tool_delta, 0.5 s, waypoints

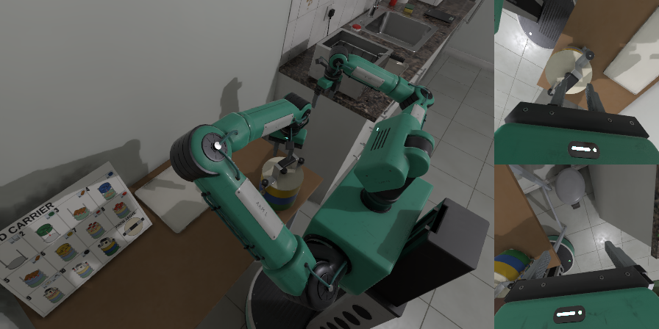R 403 783 1021, 0 100 0, 76 0 65, 110. L 183 737 645, 0 100 1, -95 0 30, 38. Base. Camera 1034, 6 78 63, 100 -8 0

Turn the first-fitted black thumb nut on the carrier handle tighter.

R500500500500500500501 L529522500500501413500 B501499500
